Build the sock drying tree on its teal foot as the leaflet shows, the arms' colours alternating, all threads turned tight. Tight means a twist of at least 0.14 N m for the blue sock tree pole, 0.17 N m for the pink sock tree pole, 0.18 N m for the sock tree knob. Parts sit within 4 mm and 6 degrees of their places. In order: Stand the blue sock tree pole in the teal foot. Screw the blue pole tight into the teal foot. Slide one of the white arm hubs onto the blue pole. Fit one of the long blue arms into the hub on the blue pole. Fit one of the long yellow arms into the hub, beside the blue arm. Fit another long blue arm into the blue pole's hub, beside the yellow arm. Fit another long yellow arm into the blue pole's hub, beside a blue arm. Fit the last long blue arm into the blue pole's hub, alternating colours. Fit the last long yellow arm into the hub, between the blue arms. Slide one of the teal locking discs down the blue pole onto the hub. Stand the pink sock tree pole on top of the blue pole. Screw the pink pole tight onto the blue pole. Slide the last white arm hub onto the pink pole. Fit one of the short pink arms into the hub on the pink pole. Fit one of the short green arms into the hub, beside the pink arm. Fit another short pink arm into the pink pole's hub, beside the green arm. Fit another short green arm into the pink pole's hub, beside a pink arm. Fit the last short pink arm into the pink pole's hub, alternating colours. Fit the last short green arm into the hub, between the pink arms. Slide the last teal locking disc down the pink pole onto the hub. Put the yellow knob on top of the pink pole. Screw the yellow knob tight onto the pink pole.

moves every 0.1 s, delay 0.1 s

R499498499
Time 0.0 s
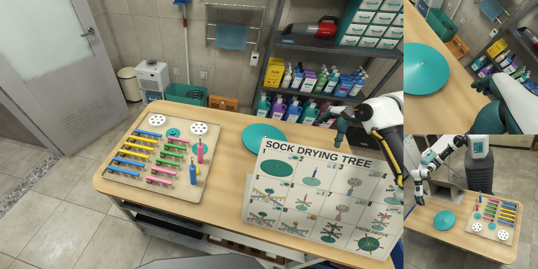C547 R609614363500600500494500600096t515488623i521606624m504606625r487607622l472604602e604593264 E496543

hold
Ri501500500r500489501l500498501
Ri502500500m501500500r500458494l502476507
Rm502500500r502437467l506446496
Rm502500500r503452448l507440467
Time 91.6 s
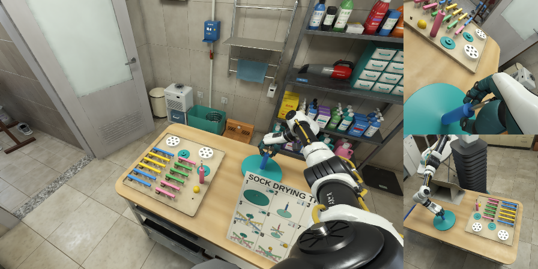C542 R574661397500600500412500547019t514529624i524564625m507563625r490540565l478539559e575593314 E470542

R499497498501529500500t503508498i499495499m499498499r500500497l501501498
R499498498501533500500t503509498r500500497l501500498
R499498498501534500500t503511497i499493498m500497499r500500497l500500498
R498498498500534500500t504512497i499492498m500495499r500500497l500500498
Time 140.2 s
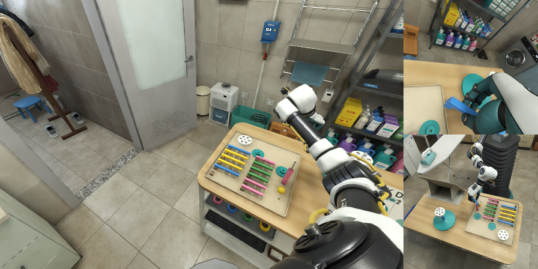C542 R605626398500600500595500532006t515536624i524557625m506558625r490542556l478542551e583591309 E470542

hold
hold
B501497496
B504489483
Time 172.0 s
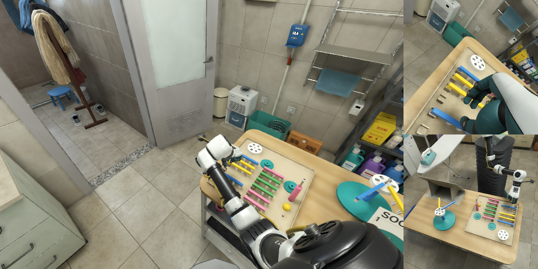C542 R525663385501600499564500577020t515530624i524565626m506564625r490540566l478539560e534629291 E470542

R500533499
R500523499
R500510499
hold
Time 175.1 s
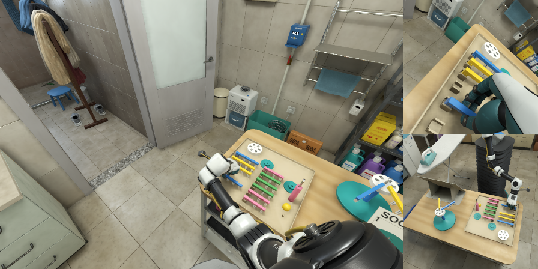C542 R525685385500600500564500577009t515533625i524557626m506557626r490540566l478539560e531630288 E470542

Rt503524490i498488495m499489494r500500497l501500497
Rt502523490i497486494m499487494r500500497
Rr500500497l501500497
Rr500500497
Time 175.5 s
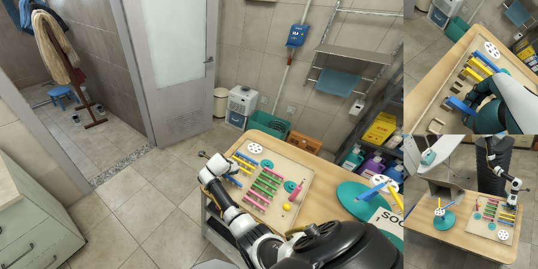C542 R525685385500600500564500577006t515535624i523557625m507556625r490540562l479539556e531630288 E470542

Ri498486495m499488494r500500497l500500498
Rr500501497l500500498
R500495499
R499490499r500501498l500501498
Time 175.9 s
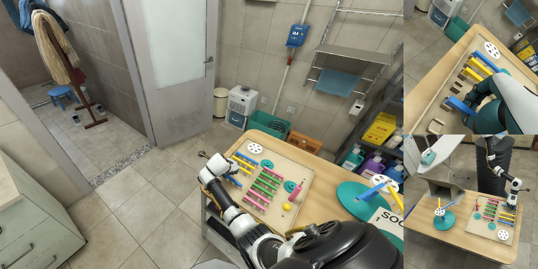C542 R525685385500600500564500577006t515535624i524557626m507556625r490540559l479539553e531630288 E470542

R500479499
R500463499
R507452503500498500500i497487495r499501499l500501499
R518449511500495500500
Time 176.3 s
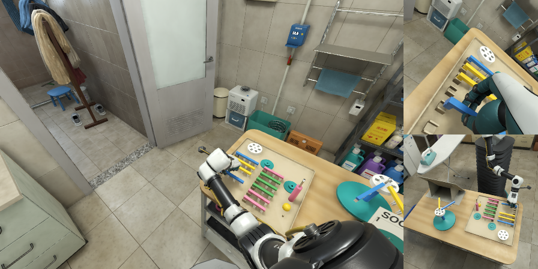C542 R526673385500600500563500577006t515535624i524556626m507557625r490541557l479540552e534630288 E470542

R530453518500491500500
R539458523500489500500t503524490i497488495r500502499l500501500
R543461525500488500500
R544463526500489500500
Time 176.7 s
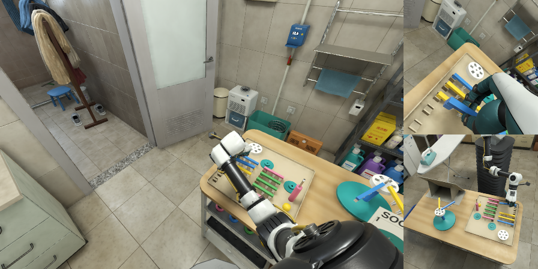C542 R538659392500600500554500584006t515535624i524556626m507557625r490543556l478542551e545626294 E470542

R543463526500488500500
R544462526500488500500
R544462526500488500500
R544462526501489500500
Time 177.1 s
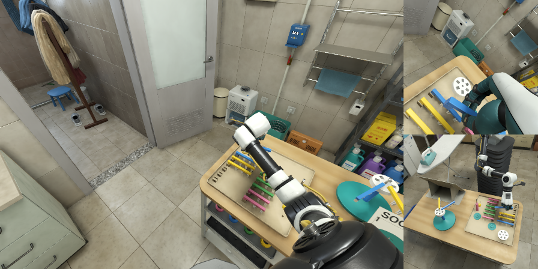C542 R555645402500600499540500591006t515535624i524556626m507557625r490543556l478542551e563614302 E470542

R544463526501489500500
R544463525501488500500
R539466522500489500500
R531472518500492500500
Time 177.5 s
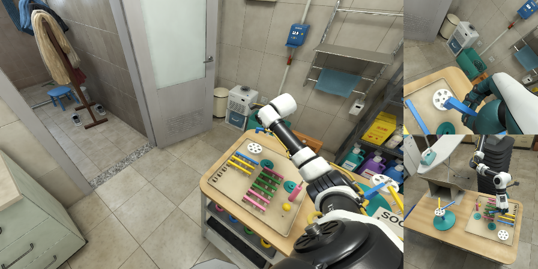C542 R572632412500600500525500597006t515535624i524556626m507557625r490543556l478542551e576599308 E470542

R519481511500495500500
R509490505
R502496500501499500500
hold
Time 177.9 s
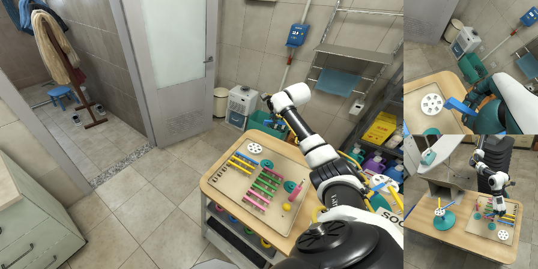C542 R579626416500600499519501598006t515535624i524556626m507557625r490543556l478542551e577593313 E470542

hold
hold
hold
B499499497
B496495489
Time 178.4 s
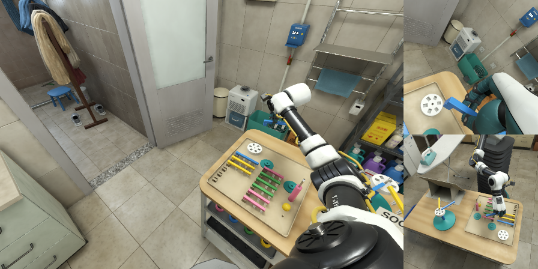C542 R579626416500600500519500598006t515535624i524556626m507557625r490543556l478542551e578593312 E470542

B492489478
Rt504524491 B488483466
B484479456
B481475447
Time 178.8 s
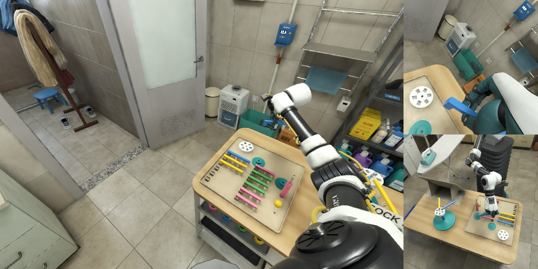C542 R580626416500600500519500598006t515535624i524556626m507557625r490543556l478542551e579592312 E470542

B478472442
B477470437
B476470436
B477470437
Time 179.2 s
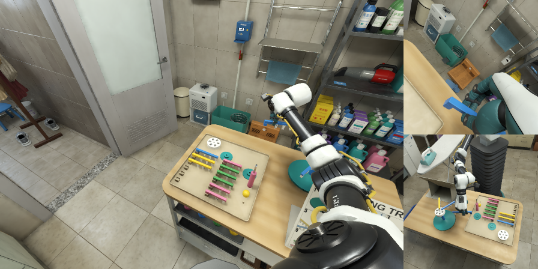C542 R579626416500600500519500598006t515535624i524556626m507556625r490543556l478542551e578592312 E470542

B478472441
B481475448
B484479455
B488484466
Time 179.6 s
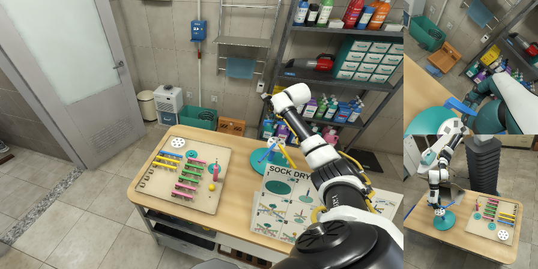C542 R578626416499600500519500598006t515535624i524556626m507556625r490543556l478542551e579593311 E470542

B492489477
B496494489
hold
hold
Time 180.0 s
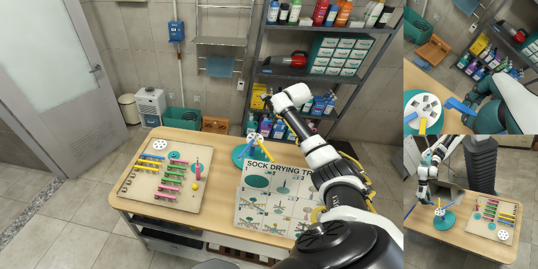C542 R578626416499600500519500598006t515535624i524556626m507556625r490543556l478542551e576593313 E470542

hold
hold
hold
hold
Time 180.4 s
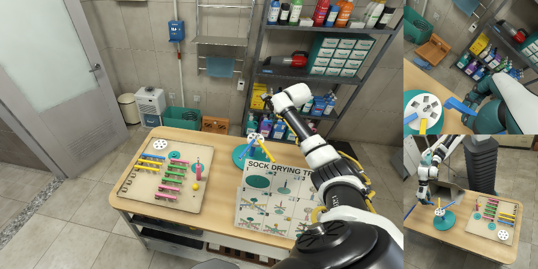C542 R579626416500600500519500598006t515535624i524556626m507556625r490543556l478542551e578593312 E470542

hold
hold
R499513496503500499500
R499529493505500498500
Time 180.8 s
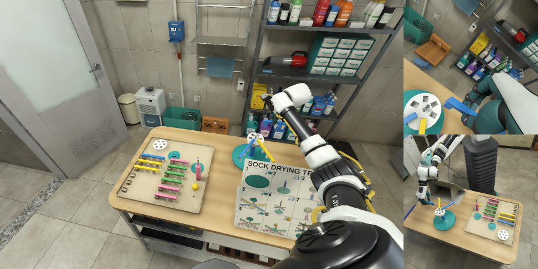C542 R579626416500600500519500598006t515535624i524556626m507556625r490543556l478542551e577593312 E470542

R500542492506500498500
R500542494506500498500
R500535496
R500523498502500499500
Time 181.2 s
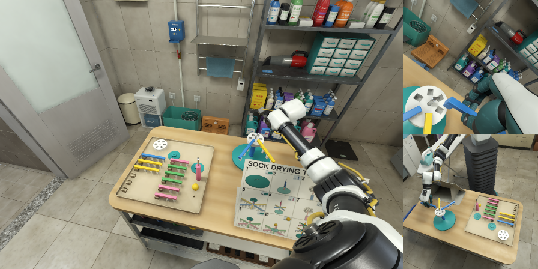C542 R579640415502600507519493598006t515535624i524556626m507556625r490543556l478542551e579598306 E470542

R500510500
hold
hold
hold
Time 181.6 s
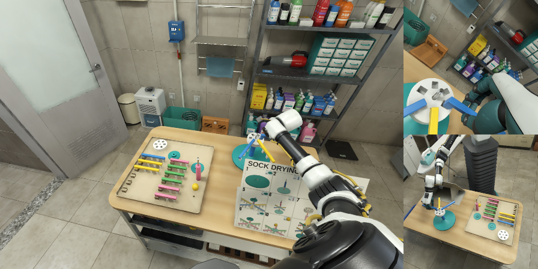C542 R580647415503600509519491598006t515535624i524556626m507556625r490543556l478542551e577601305 E470542

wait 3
R500498498
Rt505524490
hold
hold
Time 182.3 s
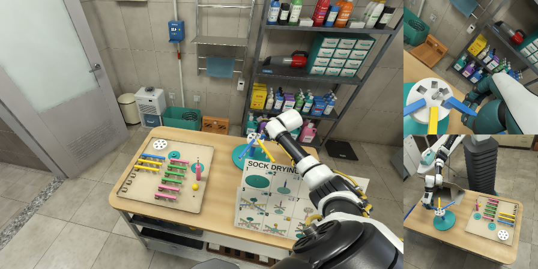C542 R580647415503600509519491598006t516535624i524556626m507556625r490543556l478542551e577601305 E470542

R499499499501500501500
R499501499501499502500
R499503499
R499503499
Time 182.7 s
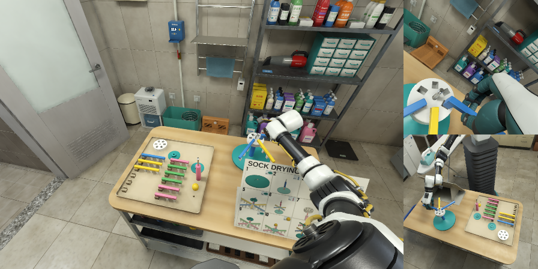C542 R580647415501600509519491598006t516535624i524557626m507556625r490543556l478542551e577601305 E470542

R498503500
R498502500
hold
hold
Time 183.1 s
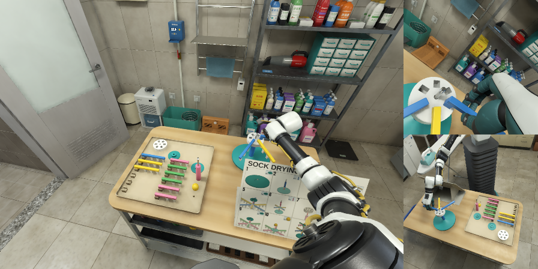C542 R579649415501600509518491598006t516535624i524557626m507556625r490543556l478542551e576602305 E470542

hold
R499502499
R499505499
R499506499
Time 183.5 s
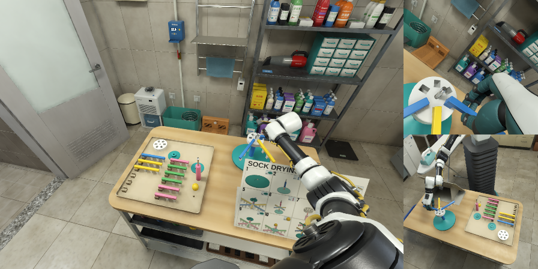C542 R579650415501600509518491598006t516535624i524557626m507556625r490543556l478542551e576602305 E470542

R499505498500501500500
R499502495500508500500t503524490m498488495
R498500492500515500500
R496498490500519499500
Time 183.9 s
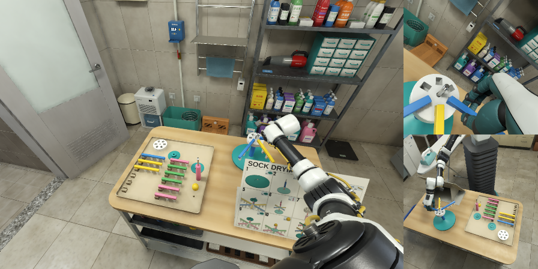C542 R579652414502600509524491597006t515535624i524557626m506557626r490543556l478542551e574604305 E470542

R495498489500519499500
R495497489500520500500
R495498490500520500500
R494498491500520500500
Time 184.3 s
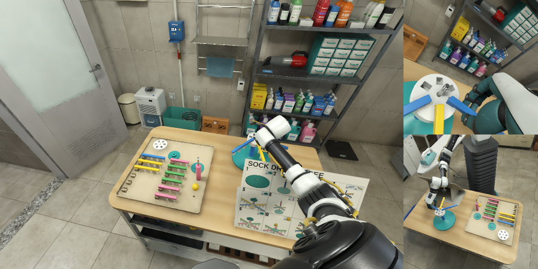C542 R578652410504600508551491585006t515535624i524557626m506557626r490543556l478542551e570608304 E470542

R493499491500520499500
R493498491500520499500
R492498491500519500500
R492498492500519500500
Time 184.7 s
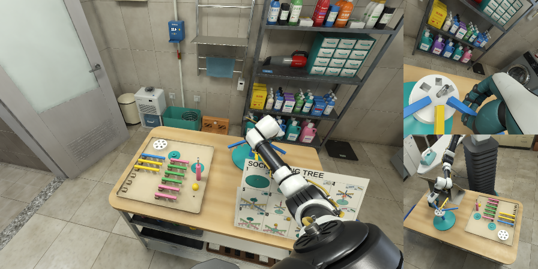C542 R576652408506600507570490571006t515535624i524557626m506557626r490543556l478542551e565611305 E470542

R491498492500519500500
R491498493499520500500
R491498493499520500500
R491499494499520499500
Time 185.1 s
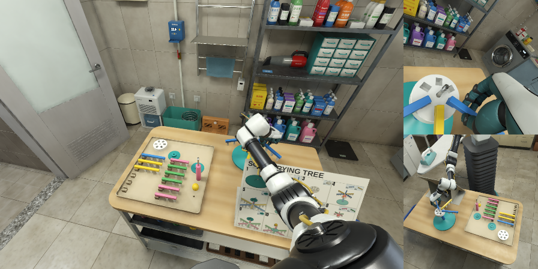C542 R572652405508600505586491551006t515535624i524557626m506557626r490543556l478542551e556613308 E470542

R491498495500519499500
R493498496500513499500
hold
R499498498500501500500
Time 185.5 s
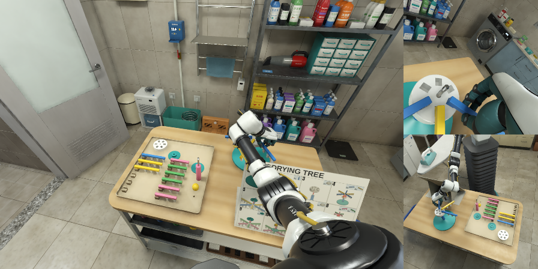C542 R570652404509600503594490532006t515535624i524557626m506557626r490543556l478542551e547612313 E470542

hold
hold
Rt501512496i499494498m500494497
Rt501500500i500500501m500499500
Rt500498500i500502500m500502500
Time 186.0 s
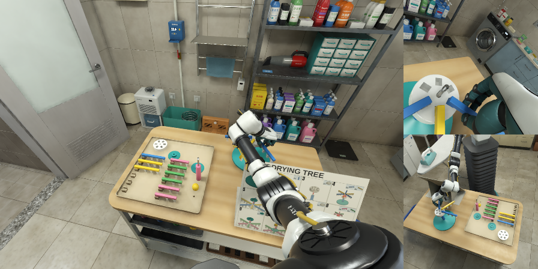C542 R570652404509600503594490531007t515535624i524557626m506557626r490543556l478542551e546612313 E470542

Rt500496500i500504500m500504500
Rt500495500i500508499m500508499r500499502l500499501
Ri500506499m500506499r500496503l501498505
Rt500499500r500499505l500499503
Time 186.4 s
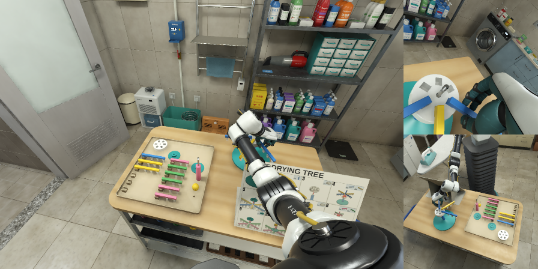C542 R570652404509600503594490531016t515531624i524562626m506562626r490543556l478542551e547612313 E470542

Rr500499503l501498503
R500494499i500499500m501500500r500500502l501498503
R500488499r500501504
R497475498500499500500m500499500r500501504
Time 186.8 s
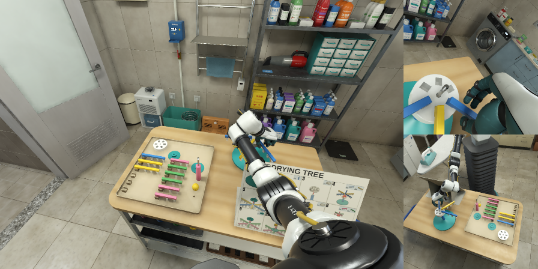C542 R570652404509600503594490531021t515529624i524565625m506565625r490540561l479539556e547612313 E470542

R492461496500497501500r500500502l500500502
R481461492500492501500r500500502
R465477486499486502500r500499501
R451496480497481503500r500499501l500501501
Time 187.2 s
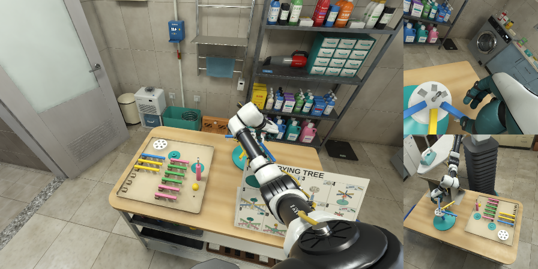C542 R567640403508600504593491535020t515529624i524564625m506564625r490541565l479538559e549611313 E470542

R445503479497479503500
R445505479498479503500
R446505480498479503500
R450504481498480503500
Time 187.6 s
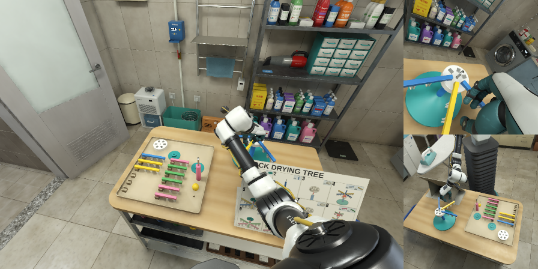C542 R547640396504600502581495559020t515529624i524564625m506564625r490540566l478539560e545619306 E470542

R457503484498483503500
R468502488498487502500
R483501493
hold
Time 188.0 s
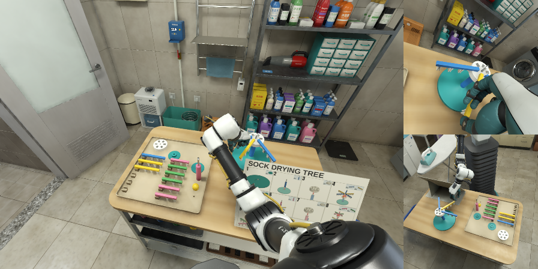C542 R530642390501600500565499576020t515529624i524564625m506564625r490540566l478539560e537624300 E470542

hold
hold
B500500501
B504502508
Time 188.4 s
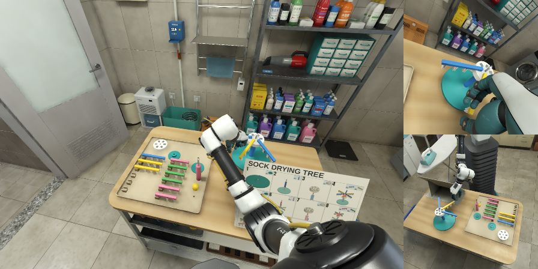C542 R529643390500600500564500577020t515529624i524564625m506564625r490540566l478539560e537624299 E470542

B510507521
B516512536
B522516550
B527520562
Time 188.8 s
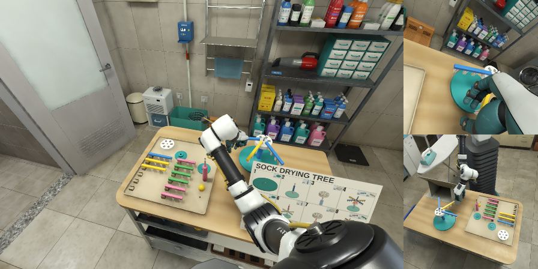C542 R528642390500600500564500577020t515529624i524564625m506564625r490540566l478539560e535624300 E470542

B530523569
B532525573
B531525573
B530523570
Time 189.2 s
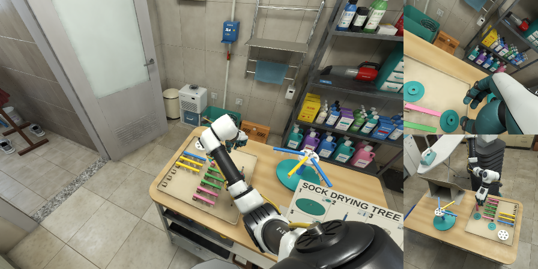C542 R529643389500600500564500577020t515529624i524564625m506564625r490540566l478539560e533624301 E470542

B527521564
B523517554
B518513541
R502497498 B512508527
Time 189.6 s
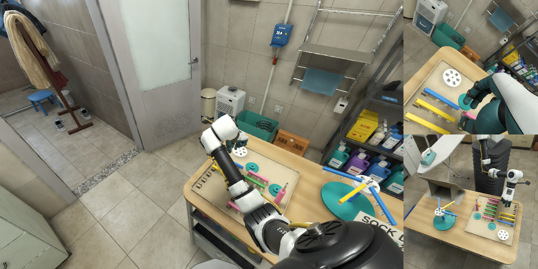C542 R530643389501600499564500577020t515529624i524564625m506564625r490540566l478539560e538624299 E470542

B505504511
hold
hold
hold
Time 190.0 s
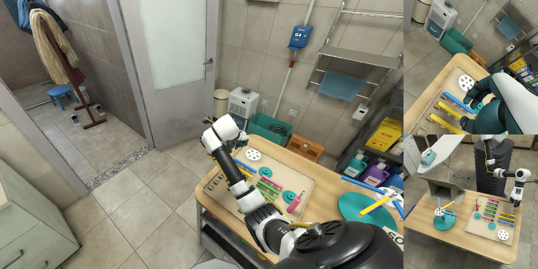C542 R530642389500600500564500577020t515529624i524564625m506564625r490540566l478539560e538624299 E470542

hold
hold
R500512499
R503527498
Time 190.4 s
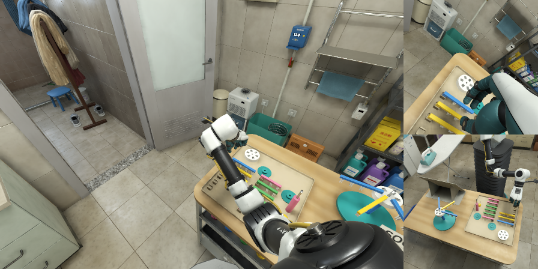C542 R529642390500600500564500577020t515529624i524564625m506564625r490540566l478539560e537624300 E470542

R505546497500501500500
R506554497
R505557497
R503552497
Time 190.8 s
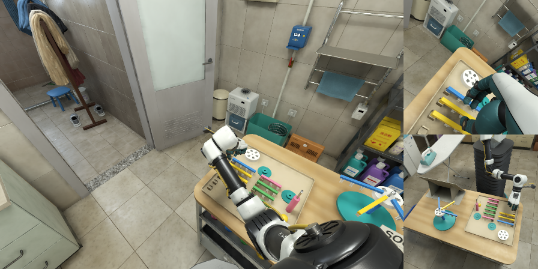C542 R531661390500600499564500576020t515529624i524564625m506564625r490540566l478539560e538627294 E470542

R501540498
R500529498
R500514499
R500505499
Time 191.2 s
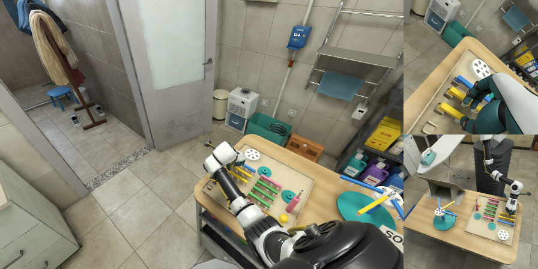C542 R532675389500600499564500576020t515529624i524564625m506564625r490540566l478539560e537628292 E470542

hold
hold
hold
R500509499500501500500
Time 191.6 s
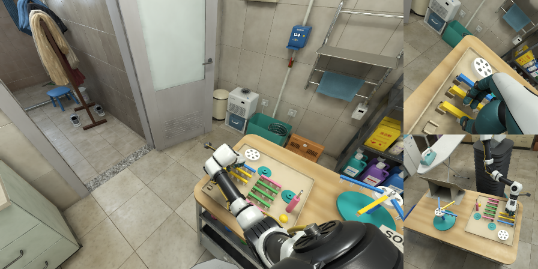C542 R532677389500600500564500576020t515529624i524564625m506564625r490540566l478539560e536628292 E470542

R500519499
R499521498
R499515499
R499508499
